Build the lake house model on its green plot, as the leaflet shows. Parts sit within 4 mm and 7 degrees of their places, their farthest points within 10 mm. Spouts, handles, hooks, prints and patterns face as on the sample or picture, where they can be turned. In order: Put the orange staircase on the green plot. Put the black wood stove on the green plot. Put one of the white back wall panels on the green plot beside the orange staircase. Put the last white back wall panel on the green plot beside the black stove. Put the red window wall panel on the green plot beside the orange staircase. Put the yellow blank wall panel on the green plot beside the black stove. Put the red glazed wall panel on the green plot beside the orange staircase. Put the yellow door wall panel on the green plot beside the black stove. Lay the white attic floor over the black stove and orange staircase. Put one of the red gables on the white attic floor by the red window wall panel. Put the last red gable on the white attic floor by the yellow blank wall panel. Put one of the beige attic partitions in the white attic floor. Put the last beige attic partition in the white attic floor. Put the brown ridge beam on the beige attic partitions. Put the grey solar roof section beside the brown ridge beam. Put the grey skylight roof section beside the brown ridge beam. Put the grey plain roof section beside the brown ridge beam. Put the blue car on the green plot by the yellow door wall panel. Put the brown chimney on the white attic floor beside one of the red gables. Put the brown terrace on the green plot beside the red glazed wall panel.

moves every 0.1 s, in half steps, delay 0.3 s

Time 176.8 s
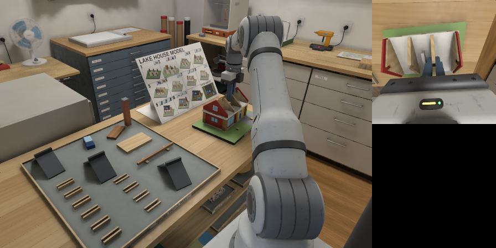C531 R549619503500600500564500577008e545533414

hold
hold
hold
hold
hold
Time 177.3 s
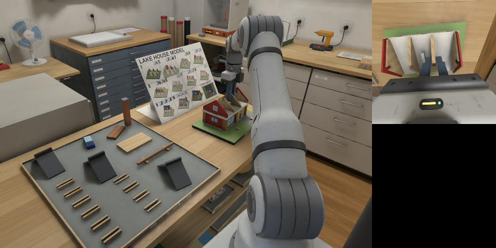C531 R549619503500600500564500577018e545533414

R502480498
R500458498500502500500
R500430498500512500500
R494416496500522500500
R481424483500532500500
R465444468500538500503
R450470452498540500500
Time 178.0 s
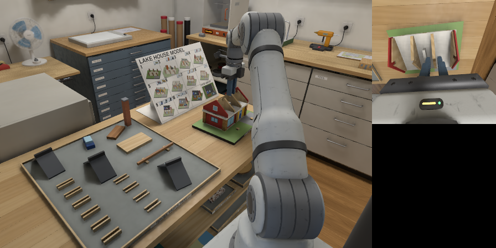C531 R549609503500600500568500574018e545530412

R441488441498540500500
R429504433500538500500
R423514428500538500500
R419520424500538502500
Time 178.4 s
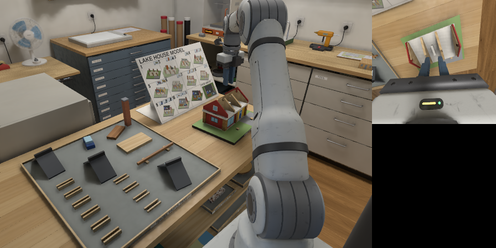C531 R543600497501600500583500556021e542523406

R419524424500538502503
R417524424500538500500
R417524424498538500504
R417524424498538502500
